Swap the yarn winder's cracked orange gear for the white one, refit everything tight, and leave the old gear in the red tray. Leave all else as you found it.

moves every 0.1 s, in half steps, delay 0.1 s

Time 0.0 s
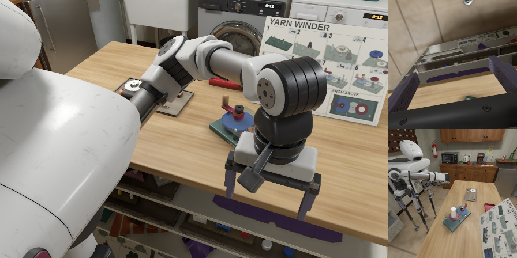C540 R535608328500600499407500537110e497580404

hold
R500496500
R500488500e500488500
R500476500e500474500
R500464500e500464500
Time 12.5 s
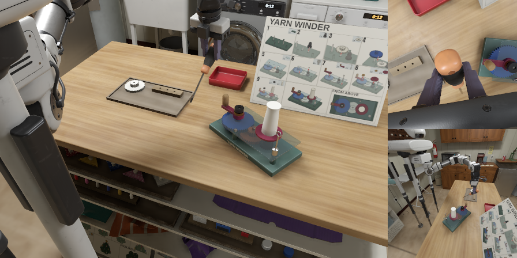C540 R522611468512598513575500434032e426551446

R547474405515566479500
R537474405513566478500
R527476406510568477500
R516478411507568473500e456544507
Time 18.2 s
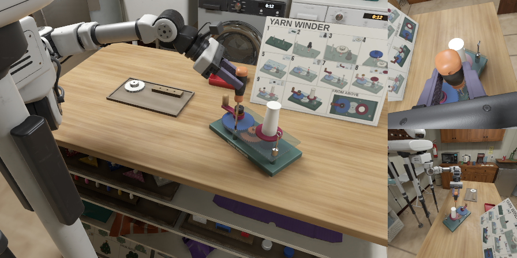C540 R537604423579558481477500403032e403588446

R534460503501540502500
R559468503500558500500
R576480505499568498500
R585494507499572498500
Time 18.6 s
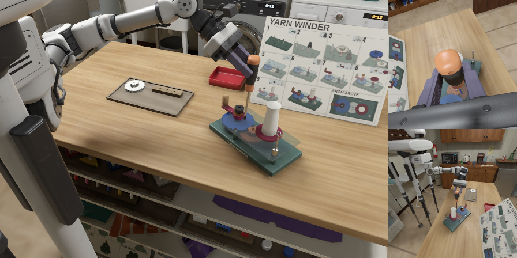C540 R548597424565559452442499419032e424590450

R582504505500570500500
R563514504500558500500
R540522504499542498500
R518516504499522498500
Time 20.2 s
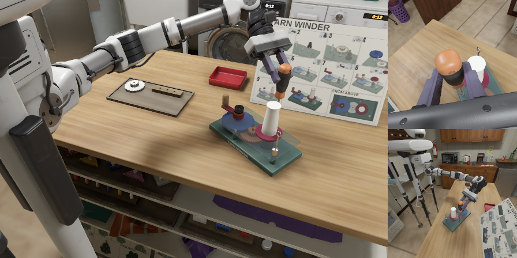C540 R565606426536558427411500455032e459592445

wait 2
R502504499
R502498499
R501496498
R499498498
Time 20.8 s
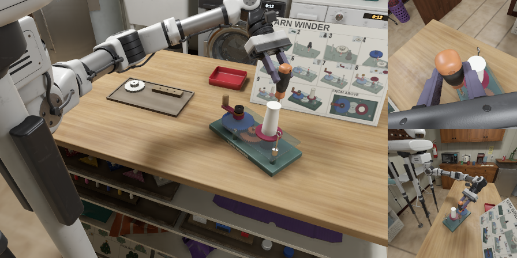C540 R565606426536558427411499455032e459591445

R498506501
R500516500
R500514500
hold
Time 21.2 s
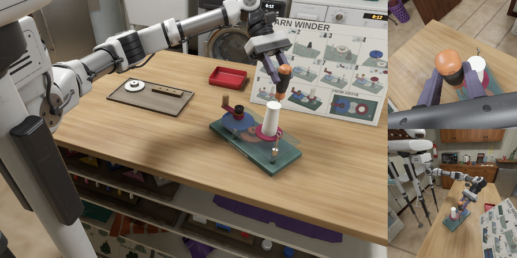C540 R565607426536557427411500455032e459592445

hold
hold
R502510501501484502500
R502510501502470501500
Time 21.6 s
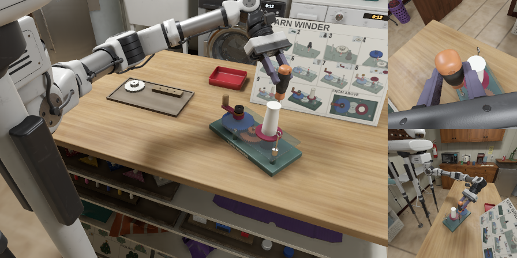C540 R565607426539557428412499452032e457593445

R501510502502464501500
R501510502501462502500
R502510501501462502500
R502512501502462501500
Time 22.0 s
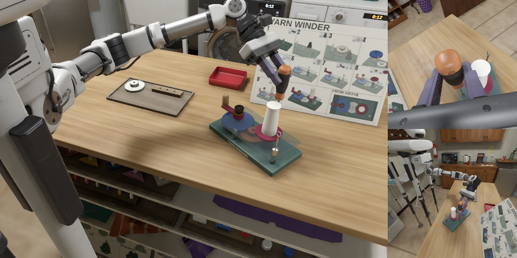C540 R565607426560557443431500428032e445595448

R502512501503464503500
R502512501501464504500
R502512501501462504500
R501512502501462502500
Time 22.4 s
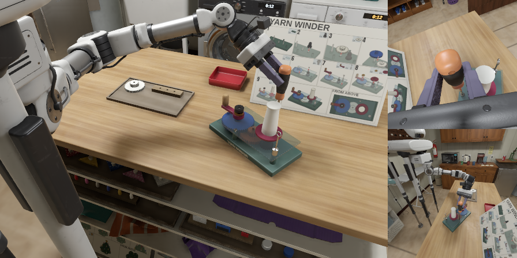C540 R565607426573557461453500412032e435593450

R501512502501462504500
R501514502501462504500
R501514502501464504500e485454504
R501514502501466504500e492466502
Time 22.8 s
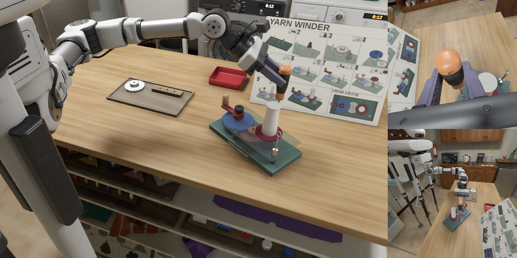C540 R565607427580556480475500403032e429585451

R501514502501478504500e501476502
hold
R501514502499498504500
hold
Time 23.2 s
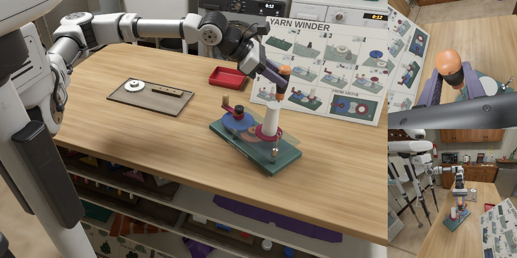C540 R565606427582556487485500401032e429582451

hold
R500514500501510504500
R500512500501520504500
R500510500499516504500
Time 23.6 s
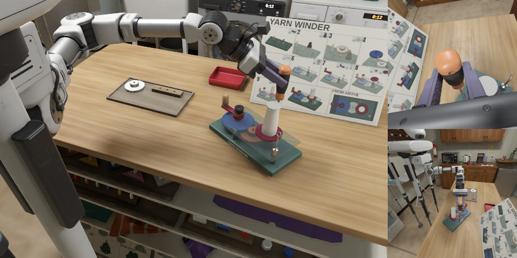C540 R565607427581556481477500403032e429583451

R502504499
R502492499
R498476501502500506500
R492452502504502514500
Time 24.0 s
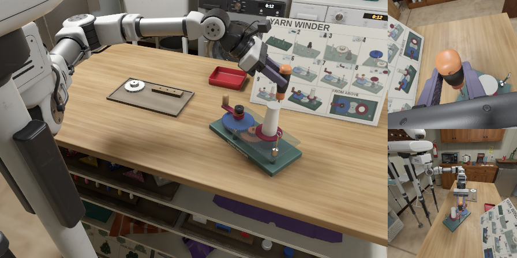C540 R565605427579558480476499403032e430581451

R480440503506502521500
R450444507508504531500
R419460515510504539500
R398482521513504542500
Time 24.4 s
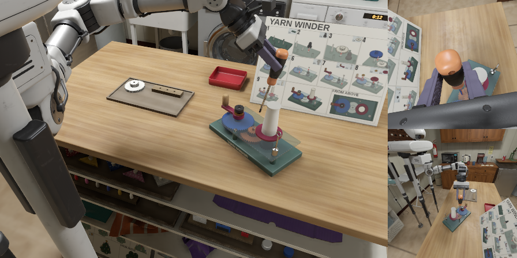C540 R555594428564574482473499404032e429566450

R388500521513504542500
R385514520512504544500
R384522522512504544500
R384532522514504544500
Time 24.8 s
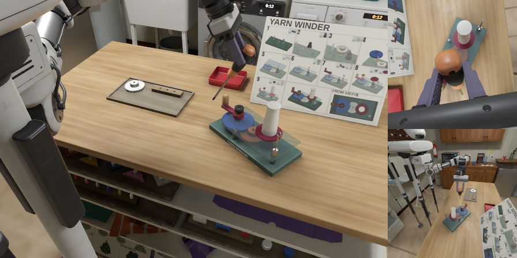C540 R531595433538592488471500404032e420555447

R383540521514504544500
R385548520514504544500
R390556521514504544500e474496495
R397566519513504542500e480518503
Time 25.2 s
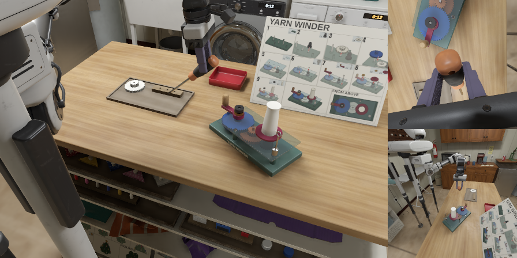C540 R507605437508600498468500405032e413550444

R405574517514504538500e484516502
R415584516514502536500
R425590514514502536500
R440596510511504534500
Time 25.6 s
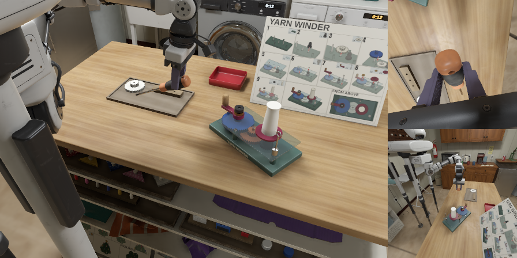C540 R489622440481598507466500406032e412553445

R452600506511504532500
R464604505512502530500
R476602504512502528500e568526515
R486590502511502524500e570528513
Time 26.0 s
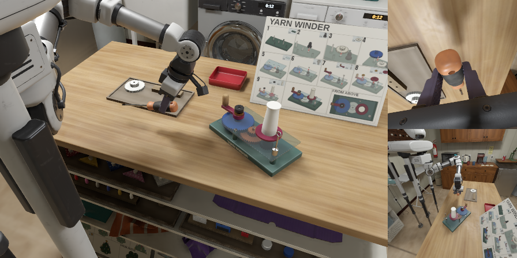C540 R481644441459590515464500407032e423558448

R494574500509502518500
R498550499505502511500
R500530500
R500518500
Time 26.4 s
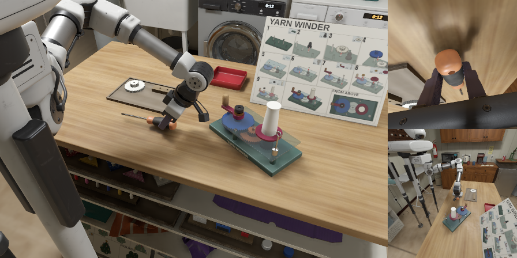C540 R480657442451585520463500407032e431564449

R502514499
R500508500
R500502500
hold
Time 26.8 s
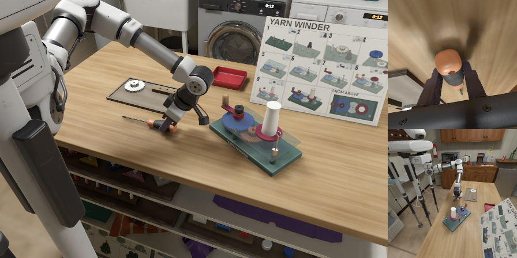C540 R480658441452585520463500407032e432566450

hold
R500502500
R500504500
hold
hold
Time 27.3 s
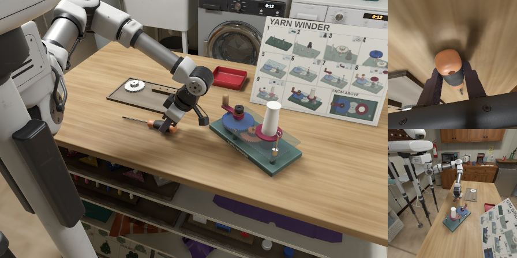C540 R480659441451585520463500407032e432566450

R500500500500500500510
hold
hold
hold
hold
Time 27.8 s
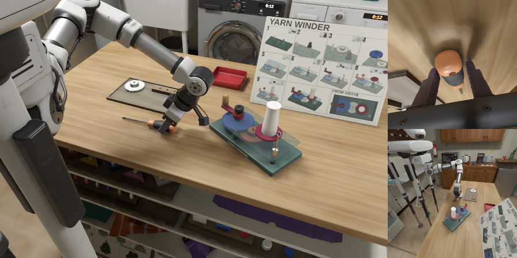C540 R480659441452585520463500407042e432566450

hold
hold
R500470500
R502438499499506498504
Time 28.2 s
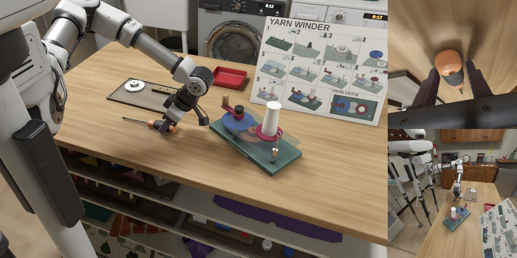C540 R480657441451585520463500407042e431564449

R511422501496534493500
R522422505491566488500
R547424504486588485500
R569430502482596486500e453494494
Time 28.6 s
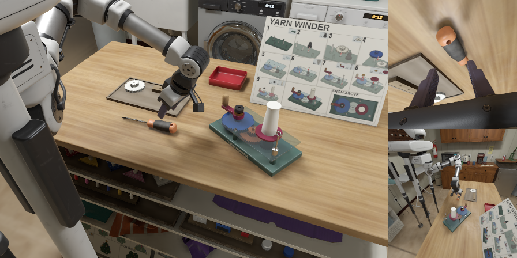C540 R488638442474591532422500438046e423552446

R589442501479600489500e468524504
R599456499477602492500e489528507
R606470495476602496500
R608480492475602500500
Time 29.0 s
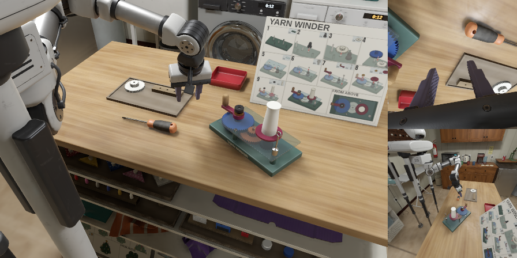C540 R506629442499596527400499498046e421557447

R608488492476602504500
R606492493477602508500
R603500491480600511500
R595506493483596515500
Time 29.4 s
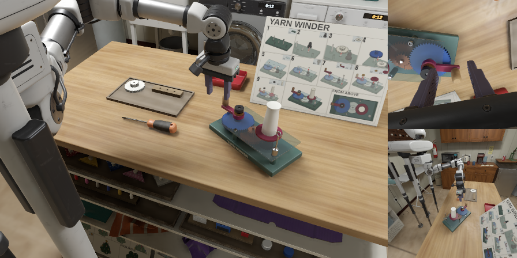C540 R531628440505600506431499573046e436563449

R571516496489580513500
R545524496492560510500
R520518499497532505500
hold
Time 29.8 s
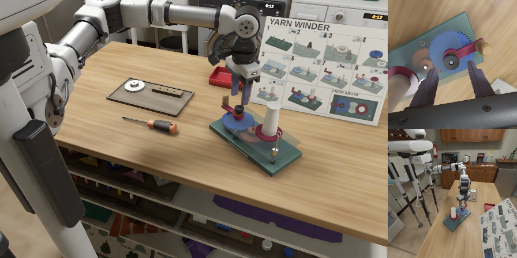C540 R539631439500600500462500592046e450568448

hold
hold
R499520498500500500496
R499540498
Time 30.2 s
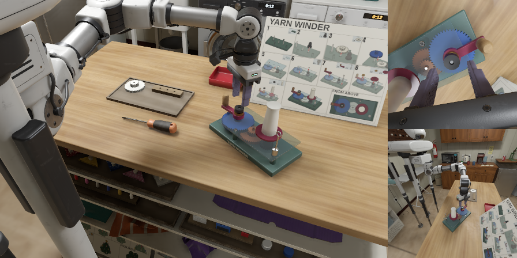C540 R539634439500600500462500592046e450569448

R499546498
R498538501
R500520500
R500506500
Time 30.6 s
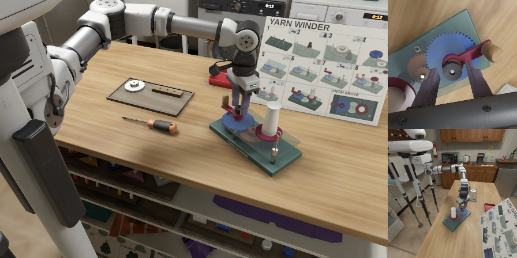C540 R539641439500600500462500592042e450573448

hold
R498500501500500500476
hold
R500500500
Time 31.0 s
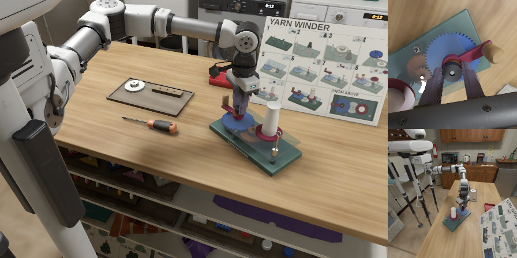C540 R539641439500600500462500592029e450573448

hold
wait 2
R500500500500450500500
R500500500500400500500
R500500500502378499500
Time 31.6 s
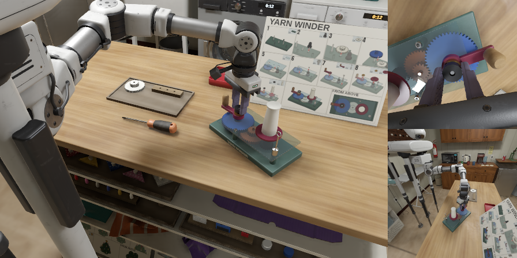C540 R539641439500600500433500574029e450572448

R500500500502376499500
R500500500500378500500
R500500500500378500500
R500500500502378499500e502498499
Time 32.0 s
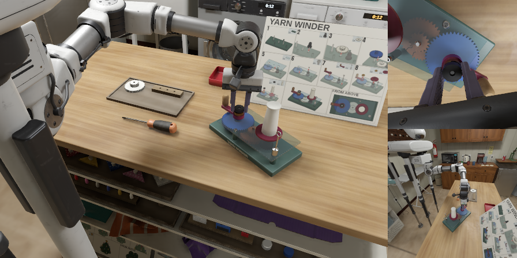C540 R539640439500600500400500493029e450570448

R500500500502378499500
R500500500502378499500
R500500500500378500500
R500500500500378500500
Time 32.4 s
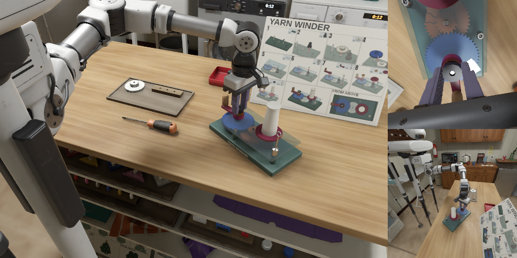C540 R539640439500600500453500412029e451569448

R500500500502378499500
R500500500502378499500
R500500500502378499500
R500500500502378499500
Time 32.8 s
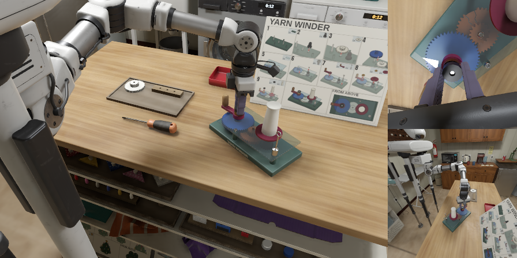C540 R539640439500600500540500408029e451566447

R500500500502378499500
R500500500502378499500
R500500500502378499500
R500500500502378501500
